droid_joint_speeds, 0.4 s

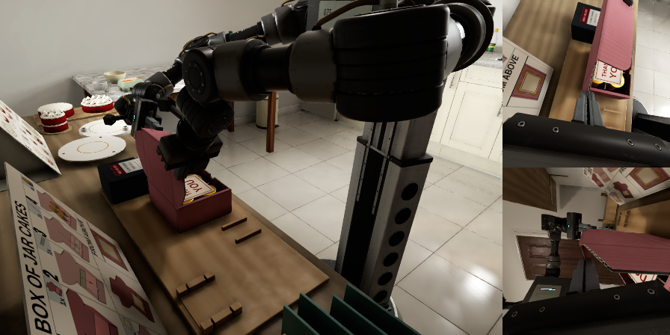R joints 70 30 -99 58 1 77 -42, 583 -102 223, -30 95 0, 29 9 -95, 2. L joints 89 37 -100 104 -46 1 -96, 558 111 200, 18 -54 -82, -95 -30 0, 2. Torso joints 777. Base. Camera 626 727 528, -31 -83 -46, -94 34 1

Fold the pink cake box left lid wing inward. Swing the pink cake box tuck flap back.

[0.02, 0.05, 0.13, 0.10, -0.32, -0.05, 0.49, 0.85, 0.00, 0.00, 0.00, 0.01, 0.00, -0.01, 0.01, 1.00, 0.000, 0.000, 0.000, 0.000]
